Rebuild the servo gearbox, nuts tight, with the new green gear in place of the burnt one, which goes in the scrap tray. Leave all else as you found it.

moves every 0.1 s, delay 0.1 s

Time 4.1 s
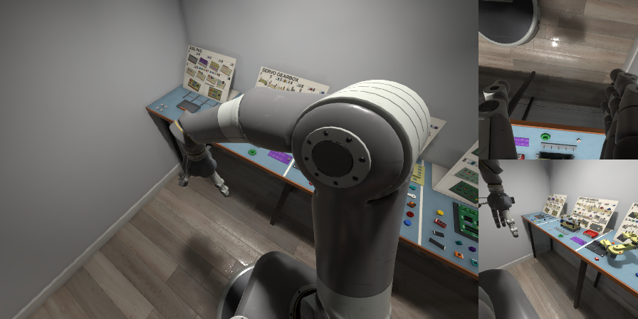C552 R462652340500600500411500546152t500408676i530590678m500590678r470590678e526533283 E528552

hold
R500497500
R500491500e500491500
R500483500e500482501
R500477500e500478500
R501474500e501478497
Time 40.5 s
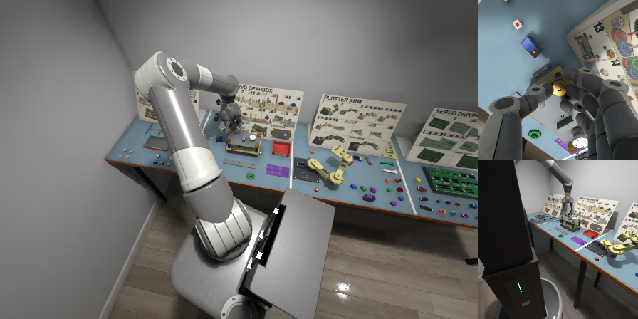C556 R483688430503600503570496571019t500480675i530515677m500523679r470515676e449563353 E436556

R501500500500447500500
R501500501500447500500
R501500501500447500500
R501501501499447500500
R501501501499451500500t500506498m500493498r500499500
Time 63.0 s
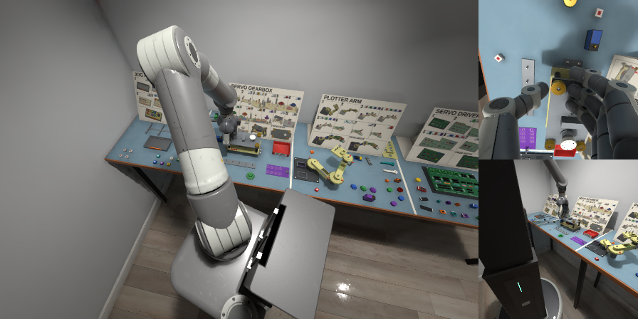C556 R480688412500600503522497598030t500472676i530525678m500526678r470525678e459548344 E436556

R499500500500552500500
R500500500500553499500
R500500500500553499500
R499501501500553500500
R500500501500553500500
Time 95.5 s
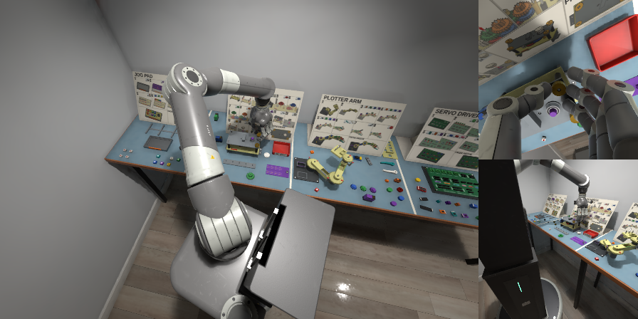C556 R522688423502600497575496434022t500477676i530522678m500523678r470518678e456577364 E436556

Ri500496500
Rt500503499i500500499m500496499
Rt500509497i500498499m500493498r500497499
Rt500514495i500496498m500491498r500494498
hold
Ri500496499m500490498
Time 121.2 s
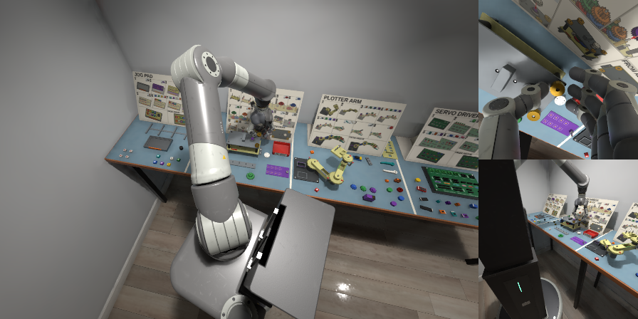C556 R523688423503600501595497531030t500473676i530525678m500526678r470525678e468563360 E436556

R499500501500555500500t500504500i500497500m500496500r500497500
R499500501500556500500i500496500m500495500r500496500
R499501501500552500500t500504500i500496500m500495500r500496500
R499501501500531500500t500504500i500496500m500495500r500496500
R499500500500510500500t500504500i500496500m500499499r500496500
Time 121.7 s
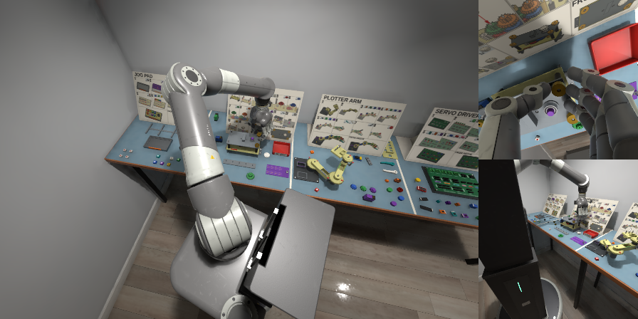C556 R523688423503600498577496436023t500476676i530521678m500523679r470521678e456576363 E436556

Rt500504500i500496500m500499499r500496500
Rt500501500i500501500m500496499r500501500
R499500500500495500500t500504498i500500499m500494498r500500499
R500500499500476500500t500507497i500498499m500491498r500498499
R500500498500455500500
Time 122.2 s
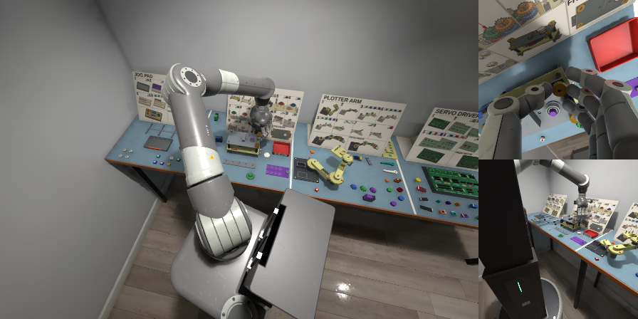C556 R522688423503600498580496440021t500479675i530519677m500523679r470519677e455577363 E436556

R500500498500445500500t500507497i500497499m500491498r500497499
R500500498500444500500e518479493
R500500498500445500500t500507498
R501500499500445500500i500499500
R501500499500444500500
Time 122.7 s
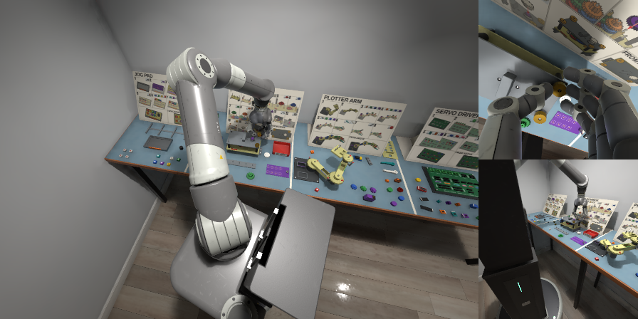C556 R522688423503600501592496538020t500480675i530516676m500523679r470516676e465565360 E436556

R502500499500444500500
R502500499500445500500
R502500500500445500500
R502500500500444500500
R502500501500448500500t500506498m500494498r500499500
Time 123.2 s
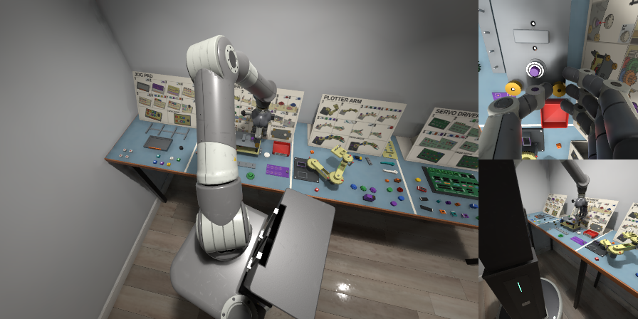C556 R523688422501600504511496599020t500479675i530515676m500522679r470516676e480556356 E436556

R501500501500468500500t500502499m500498499r500499500
Rt500499500i500501500m500501500r500501500
Rt500498500i500503500m500502500r500503500
Rt500497500i500504500m500503500r500505500
Rt500496500i500505500m500504500r500505500
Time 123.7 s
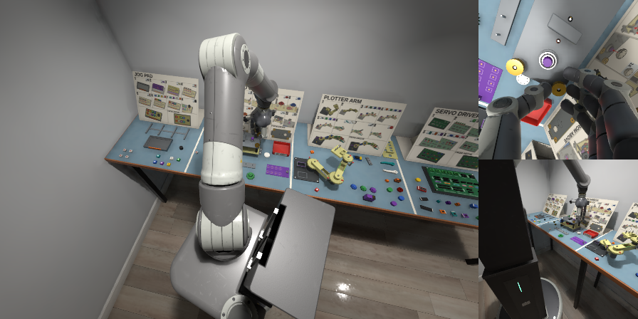C556 R523688422499600504472496596023t500477676i530517676m500524679r470517676e487554354 E436556

Ri500503500m500503500
R500500500i500503500m500501500r500503500
R500500500500504500500i500503501r500503501
R500500501500524500500t500499500i500504501m500499499r500503501
R499500501500545501500r500503501
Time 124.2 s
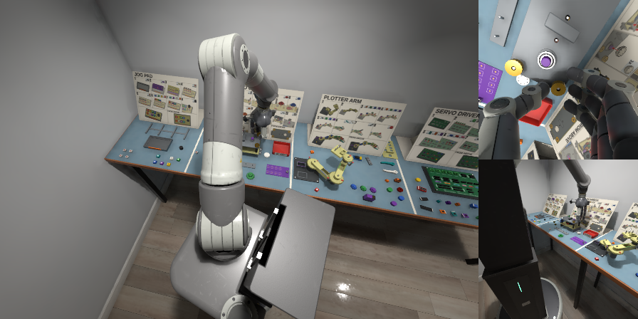C556 R523688423499600504479496598030t500474676i530522677m500527679r470522677e487554355 E436556

R499500501500554500500i500503501e471511508
R500500500499555500500r500502501
R499500501500555500500
R500500500500555500500
R500500499500556500500
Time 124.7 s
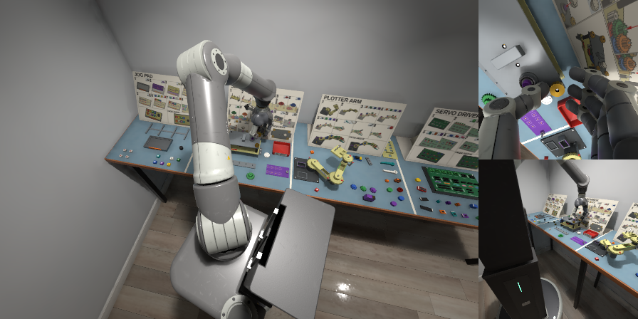C556 R523688423502600502573497568029t500473676i530525678m500526678r470525678e473560358 E436556

R500500500500556500500
R500500500500555500500
R500500500500555500500
R499500501500555500500
R499501501499551500500t500504500i500496500m500496500r500496500e480527507
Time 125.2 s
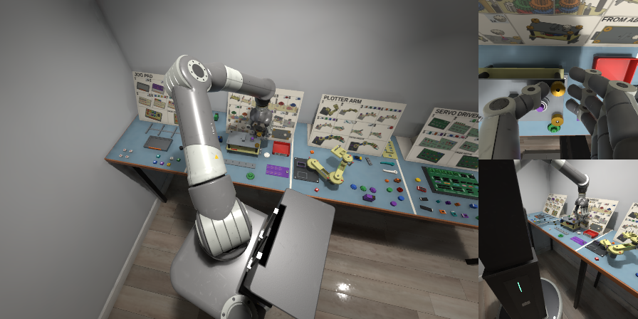C556 R523688423503600499594497467029t500473676i530525678m500526678r470525678e460571362 E436556

R499501501499531500500r500495500
R499500501500510500500t500504500i500495500m500496500r500495500
Rt500504500i500495500m500501500r500495500
Rt500504500i500495500m500500499r500496500
Rt500499500i500501500m500499500r500500499
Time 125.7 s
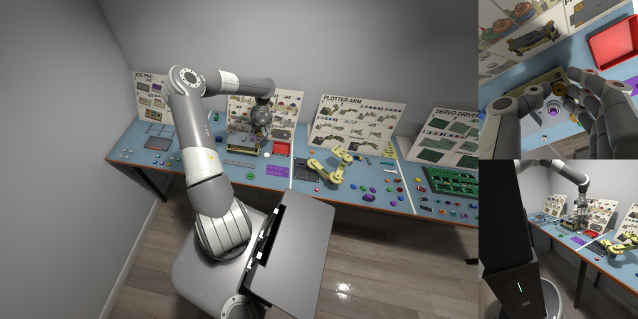C556 R522688424502600498575497434023t500478676i530519678m500524678r470519678e455578364 E436556

Rt500502499i500500499m500496499r500499499
Rt500506498i500499499m500494499r500498499
R500500500500497500500t500508497i500496499m500494498r500497499
R500500499500478500500i500497499
R500500499500457500500t500507497i500497499m500493498r500497499
R500499499500449500500t500506498r500498500
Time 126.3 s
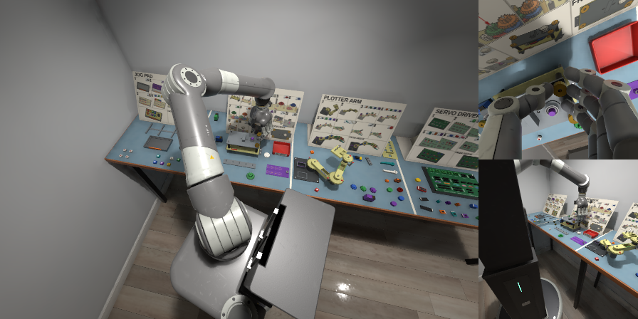C556 R522688423502600498584497446020t500481675i530516677m500524678r470516677e456576363 E436556

R500499498500448500500
R501500498501448500500
R501500499501448500500
R502499499500448500500
R502500500500448500500t500507498
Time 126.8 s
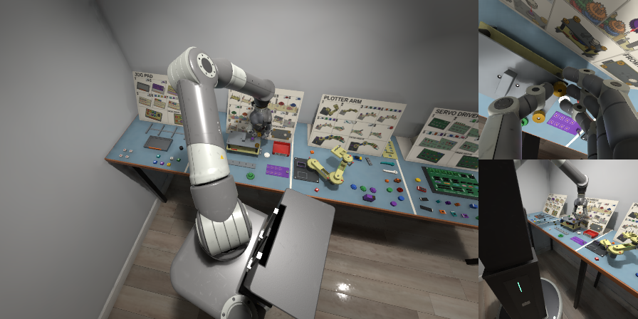C556 R522688423503600502591497541020t500480675i530515676m500523678r470514677e467564360 E436556

R502500500500447500500
R502500500500448500500
R501500501500448500500
R501500501500448500500r500499500
R502500501500448500500
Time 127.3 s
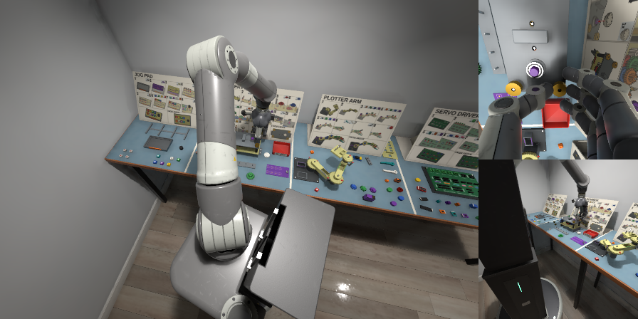C556 R523688422501600503513497599020t500480675i530515676m500523678r470514677e481556356 E436556

R501499501500452501500
R501496502500471501500m500493499
R500493501500490500500i500499500
R499491501m500492498
R499491500
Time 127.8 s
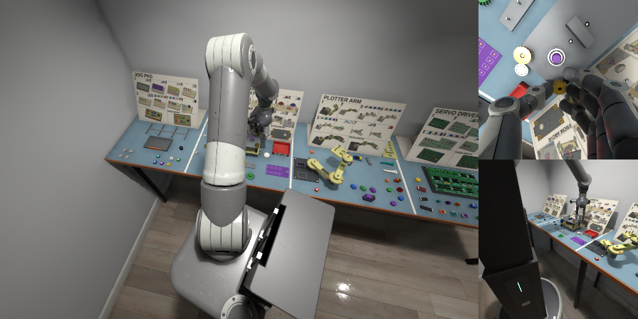C556 R523686423498600503448497586017t500481675i530515676m500522678r470513677e490553353 E436556

Rt500503499i500499500r500499500
Rt500503499i500498500
Rt500495502i500504501m500503501r500503501
Rt500494503i500503502m500501502
hold
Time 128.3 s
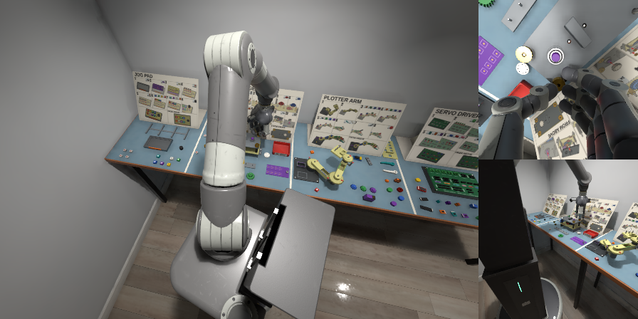C556 R523684423498600503449497586008t500486674i530515677m500517677r470514677e490552352 E436556

Rt500490502i500508501m500506501r500509501
Rt500489501i500509500m500509500r500511501
Rm500508500
Ri500505500r500505500
hold
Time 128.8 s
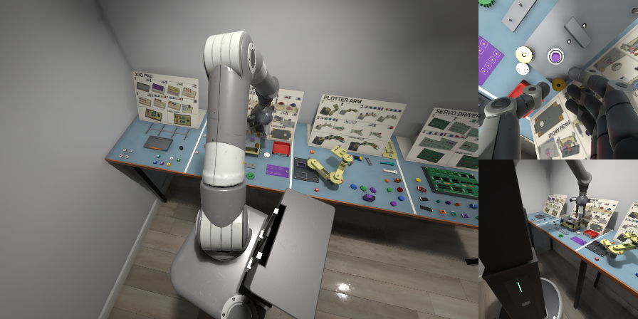C556 R523684423498600503449497586028t500473676i530525678m500525678r470525678e490552353 E436556

hold
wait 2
R500499500500515500500
R500498500500531500500
R499497500500542500500
R499497500500550500500
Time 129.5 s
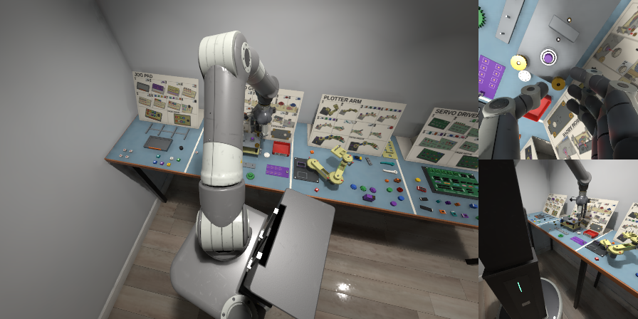C556 R523684423499600503478497598031t500472676i530526678m500526678r470526678e487552353 E436556

R499498500500553500500
R499500500500553500500
R500500500500553500500
R500501501500553499500
R499502501500553499500
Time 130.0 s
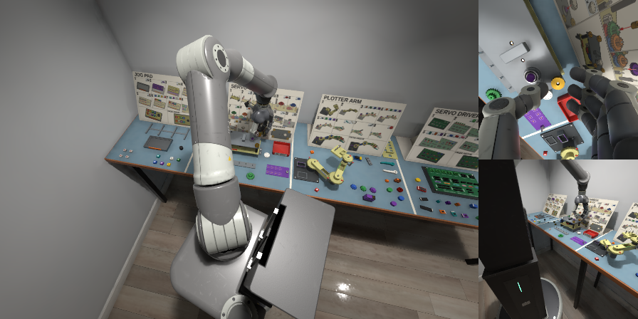C556 R523683423502600503572497569031t500472676i530526678m500526678r470526678e474556356 E436556

R499503501500553500500
R500503501500553500500e476523509
R500503500500553500500
R499504500500553500500
R499505500500550500500
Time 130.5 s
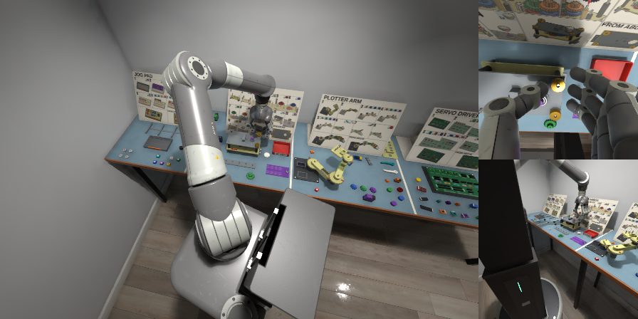C556 R523684423503600499597497474031t500472676i530526678m500526678r470526678e461568360 E436556

R500509501500535500500
R500511501500518500500t500505500i500496500m500495500r500496500
R500507500500507500500t500506500i500495500r500495500
Rm500495500r500495500
Rt500506500i500495500m500500499r500495500
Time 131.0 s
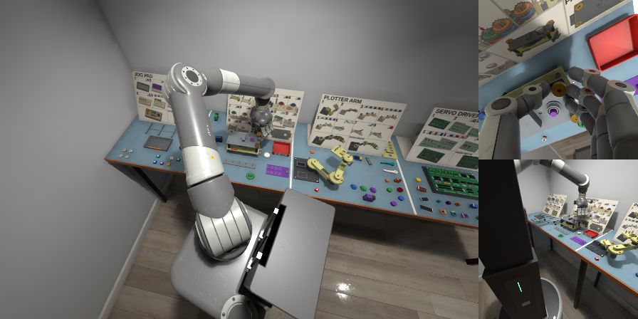C556 R522688423502600498575496434024t500476676i530523678m500523679r470523678e456576363 E436556

Rt500505500i500495500r500495500
Rt500501499i500499500m500498499r500499500
Rt500505498i500499499m500494499r500499499
Rt500510496i500497498m500490498r500497498
Rt500515494i500494498m500489497r500494498
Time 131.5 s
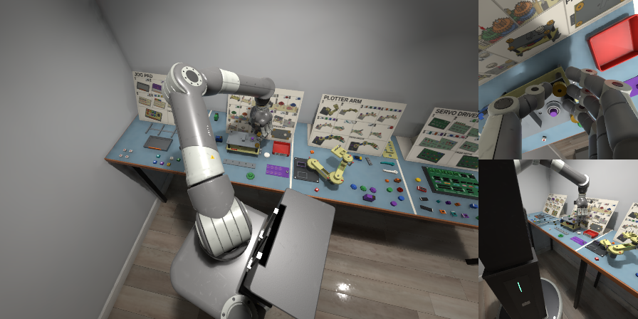C556 R522688423502600498575497434021t500479676i530519678m500524678r470519678e456576363 E436556

hold
Ri500496499m500487496r500496499
Rm500486496
Rm500485496
R501500499500497500500r500499500
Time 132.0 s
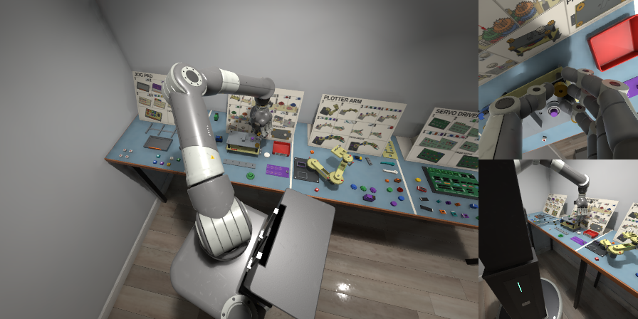C556 R522688423502600498575497434019t500482675i530513676m500525679r470513676e456576363 E436556

R501499498500479500500
R500499498500460500500
R500499498500452500500
R501499498500450500500
R501499499500450500500
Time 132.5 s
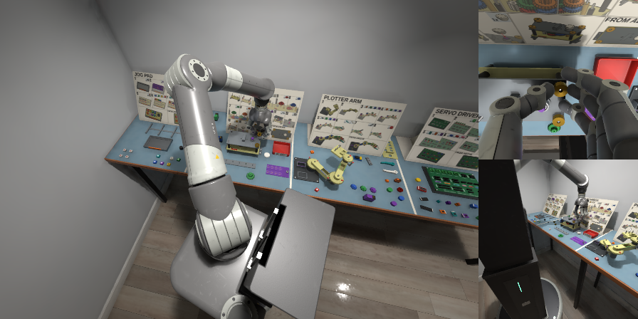C556 R522688423503600499599497488019t500482675i530513676m500525679r470512676e461570362 E436556

R501499499500450500500e518483494
R502499499500451500500
R502499499500451500500
R502499499501450500500
R502499500501451500500
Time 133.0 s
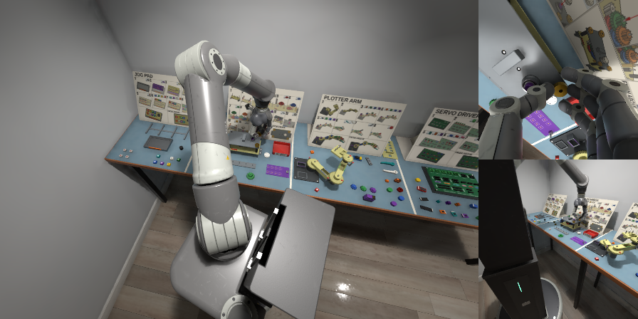C556 R522688422502600502567497574019t500482675i530513676m500524679r470512676e472560358 E436556

R502499501500451500500t500511496i500499500m500484495r500499500
R502499501500454500500t500508497m500488496
R501499501500472500500t500503499m500496499r500500499
R501499501500490500500t500499500i500501500m500501500r500501500
Rt500498500i500503500m500502500r500503500
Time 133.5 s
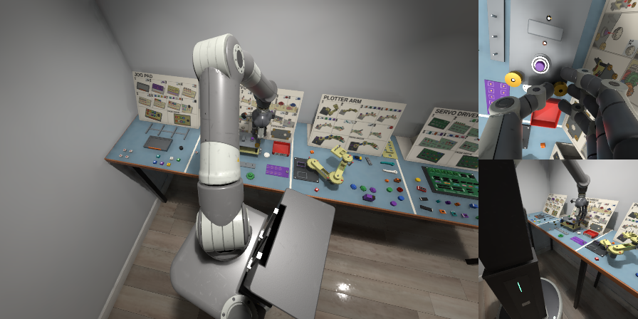C556 R523688422500600503500497600021t500481675i530512676m500525679r470511675e483555355 E436556

Rt500497500i500505500m500503500r500505501
R500500501t500496500i500506501m500505500r500506501
Rt500494500i500508501m500502499r500509501
Rt500494501i500507502m500498499r500508502
Rt500496501i500506502r500506502
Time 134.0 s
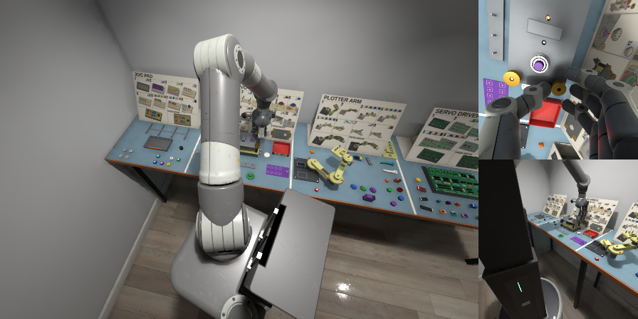C556 R523688423500600503500497600030t500475675i530520676m500529679r470520676e484555355 E436556

Ri500504501r500504501
R500500500500504500500
R500500501500522500500
R500500501500540500500
R499500501500548500500
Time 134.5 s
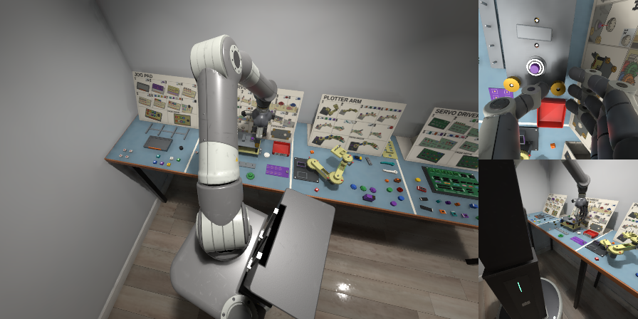C556 R523688423501600503523497597030t500473676i530525678m500526679r470525678e482556356 E436556

R500500501500549500500
R501500500500549500500
R500500500500549499500
R499500500500549499500e473518507
R499500500500549500500
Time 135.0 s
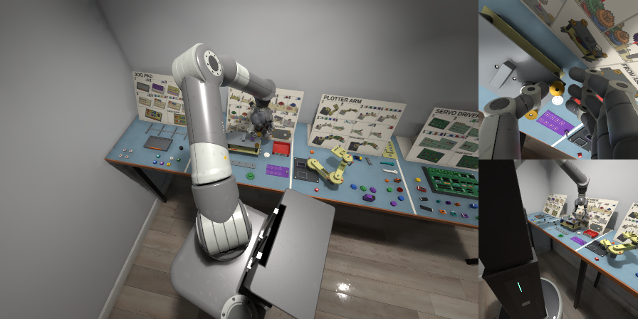C556 R523688423503600501592497538030t500473676i530525678m500526679r470525678e469562359 E436556

R500500500500549500500
R501500500500550500500
R499500500500549500500
R498501501500545500500t500505499i500497500m500495499r500496500
R499501501500528500500t500506499i500496500m500494499
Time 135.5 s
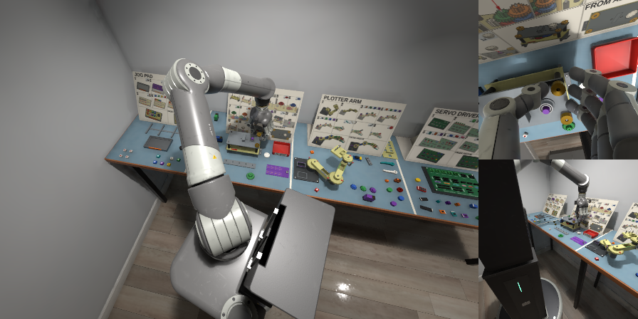C556 R523688423503600498585497447030t500473676i530525678m500526679r470525678e458573363 E436556

R500500501500509500500t500506500m500494500r500496501
Rt500505500i500496500m500500501r500496500
Rt500504500i500496500m500501500r500495500
Rt500499500i500496500
Rt500505498i500499499m500494498r500498499
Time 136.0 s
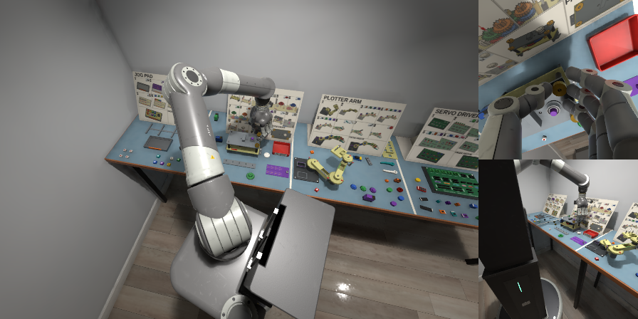C556 R522688423502600498575497434022t500479676i530519678m500524679r470518678e456577364 E436556

Rt500510496i500498498m500490497r500496498
R500500499500497500500t500515494i500496498m500488497r500494497
R500500499500479500500r500495498
R500500499500460500500i500497499m500488496
R501500498500452499500t500511496i500498500m500486496
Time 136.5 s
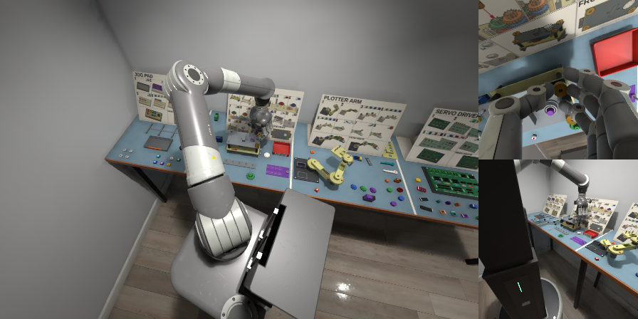C556 R522688423503600498588497452019t500482674i530514676m500524679r470512675e457575363 E436556

R501500498500450500500
R501500498500450500500e517482494
R502500499500451500500i500499500r500499500
R502500499500451500500
R502500499500451500500
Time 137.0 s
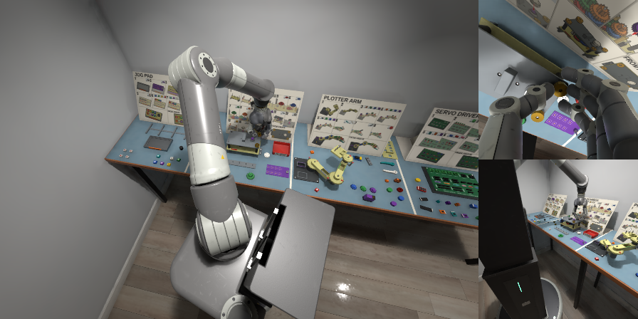C556 R522688423503600501590496544019t500482675i530513676m500524679r470511675e466564360 E436556

R502500500500450500500
R502500500500450500500
R502500500500451500500
R502500501500455500500t500509497m500489497
R501499501500472500500t500503499m500496499
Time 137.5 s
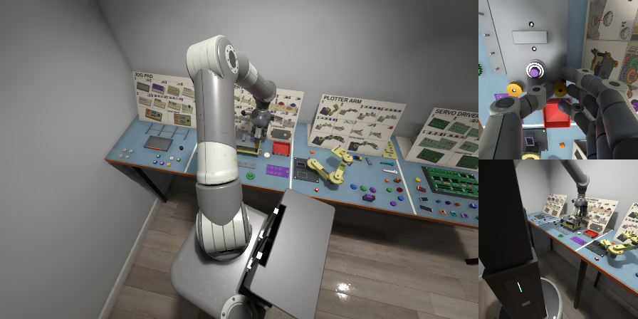C556 R523688422501600503516497599019t500482675i530512676m500524679r470511675e480556356 E436556

R501500502500490501500t500499500i500501500m500501500r500501500
Rt500498500i500503500m500502500r500503500
R500500501500501500500t500497500i500504500m500504500r500504500
Rt500497499i500505500m500505499r500505500
Rt500495500i500508502m500502500r500509502
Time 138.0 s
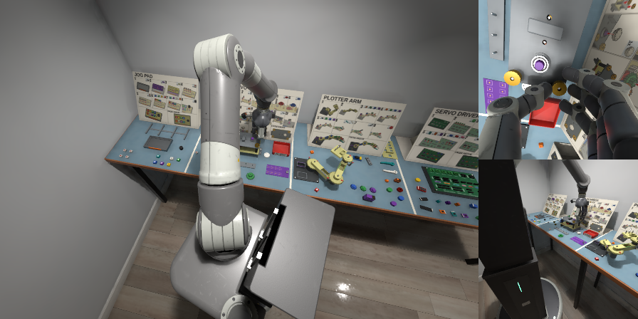C556 R523688422500600503499497600025t500478675i530515676m500526679r470513675e484555355 E436556

Rt500494500i500508502m500499499r500509502
Rt500496501m500497500r500508502
Ri500504501
Rr500503501
hold
hold
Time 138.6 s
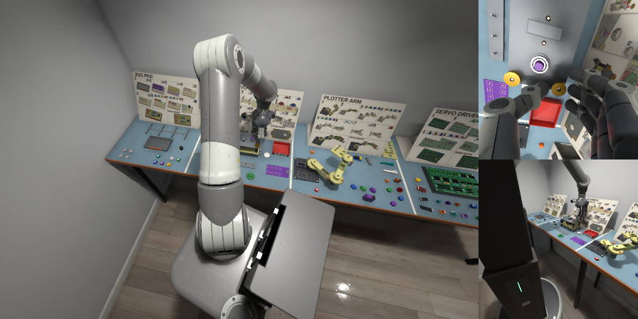C556 R523688422500600503500497600030t500472676i530524678m500525678r470524678e484555355 E436556

R500500501500521500500
R500500502500542500500
R499500502500549500500
R500500500500550500500
R501500499500550500500
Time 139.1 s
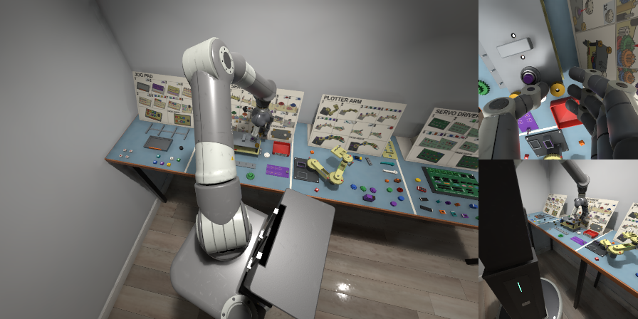C556 R523688423502600503557497582030t500472676i530525678m500525678r470525678e477558357 E436556

R500500500500549500500e473517507
R499500500500549500500
R499500500500549499500
R501500500500549499500
R501501500500549500500
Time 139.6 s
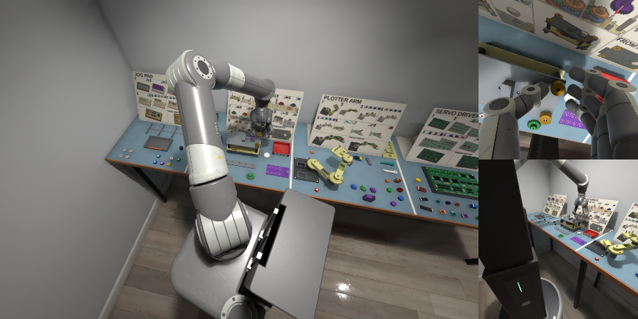C556 R523688423504600500600496501030t500472676i530525678m500525678r470525678e463567361 E436556

R499501501500549500500
R498500501500546500500t500504500i500496500m500495500r500496500
R499500501500528500500t500505500i500495500m500494500r500495500
R500500500500509500500t500505500m500494500
Rt500505500i500495500m500499499r500495500
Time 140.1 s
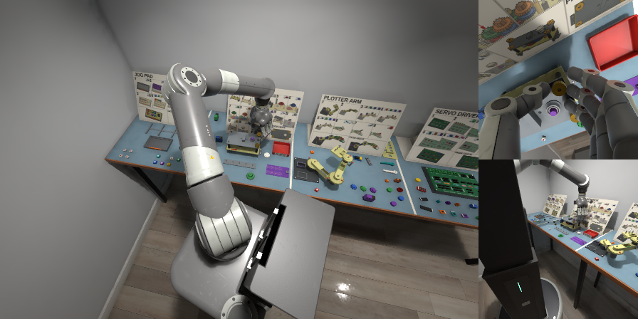C556 R522688423503600498575496434024t500476676i530521678m500523679r470521678e456577364 E436556

Rt500502500i500496500r500496500
Rt500503499i500499500m500496499r500499500
R500500500t500506497i500499499m500492498r500499499
Rt500508497i500498499m500491498r500498499
R500500500500496500500t500508497
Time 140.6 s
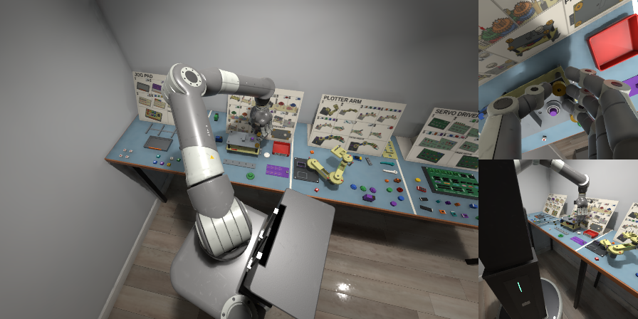C556 R522688423503600498575496434021t500479675i530517677m500523679r470517678e455577364 E436556

R500500500500478500500i500498499m500490497r500497499
R500500499500458500500i500498499
R500500498500449500500
R500500499500448500500t500507498
R500500499500447500500
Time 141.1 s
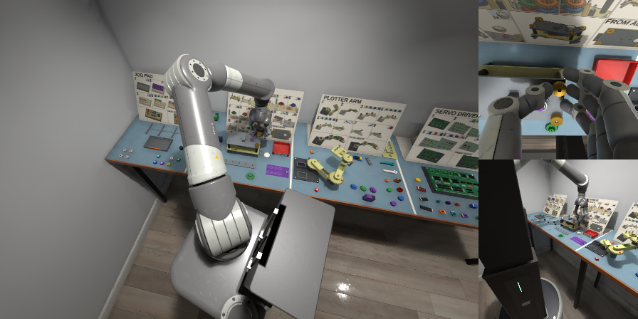C556 R522688423504600500600496492020t500479675i530515676m500523679r470515676e460570362 E436556

R500500499500448500500
R500500499500448500500
R501500499500448500500
R501500499500448500500e524487494
R501500499500448501500
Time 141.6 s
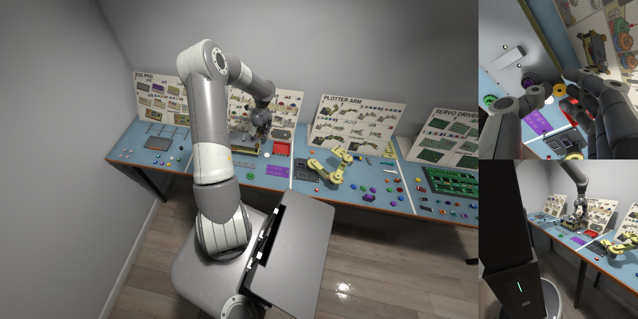C556 R522688423503600503560496580020t500479675i530515676m500523679r470515676e473559358 E436556

R501500500500448501500
R502500500500448500500
R501499500500448500500
R501499501500452500500
R501496501500471500500
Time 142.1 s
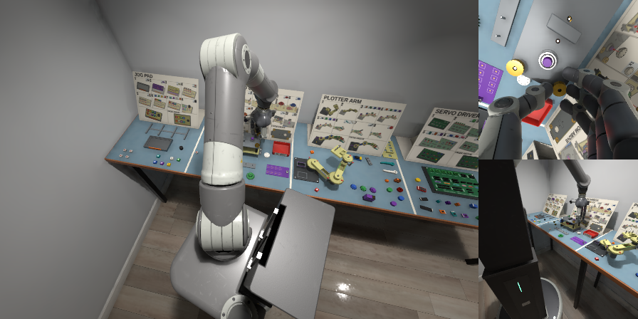C556 R523688422499600503464496593020t500479675i530515676m500523679r470515676e488554354 E436556

R500492500500490500500
R499491500
R500492500
R501495500
R500498499
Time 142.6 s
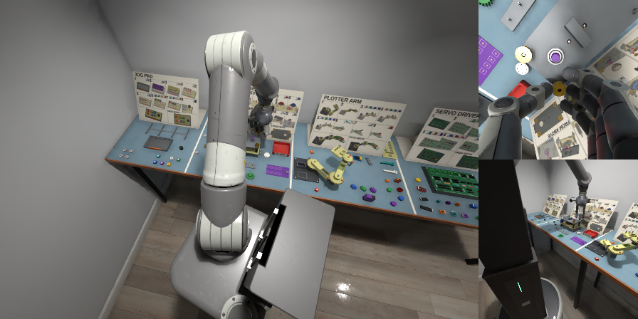C556 R523684423498600503449496586020t500480675i530515676m500523679r470515676e491552352 E436556

hold
hold
R498493497500512500500
R493487493500525500500
R481489481500537500500
R472495469500546500500
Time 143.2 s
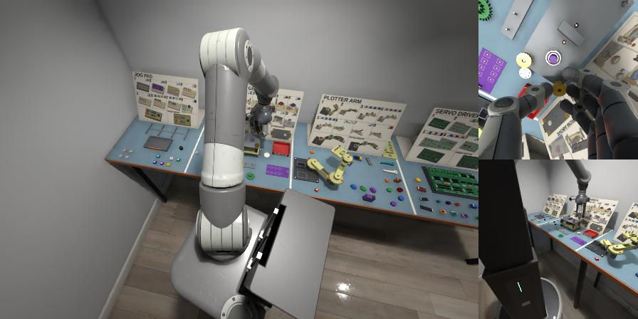C556 R522681421499600504466496594020t500480675i530515676m500523679r470515676e487549350 E436556

R468499464499550500500e458487482
R468500464499550500500e456490482
R468502466499550500500
R468504465499552500500
R470510466499553500500
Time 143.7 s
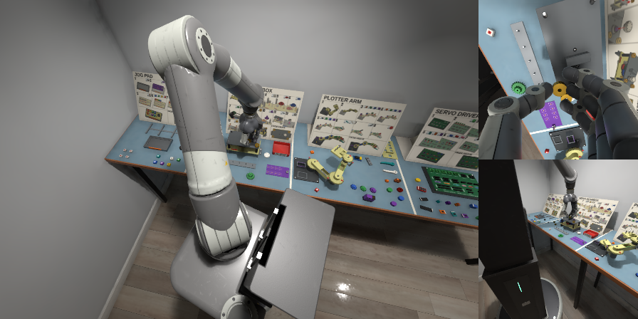C556 R505680403502600503555496583020t500480675i530515676m500523679r470514676e466543340 E436556

R472517468500553500500
R474526472499554500500
R477533475499554500500
R479537477499553500500
R481539478500551500500
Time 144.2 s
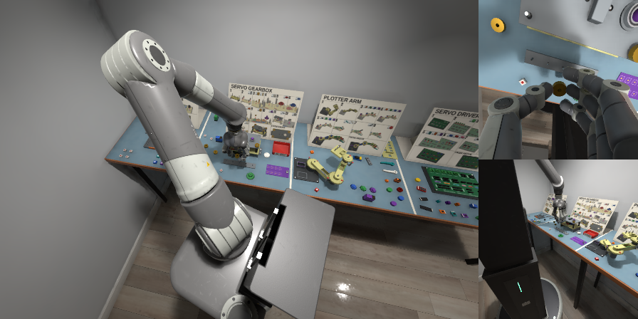C556 R490692386503600500600497495020t500480675i530515676m500523679r470514676e444549337 E436556

R486534483500540499500
R492525490500524500500
R496518496500511500500
R500515498
R500510500501500500500t500503499m500495499
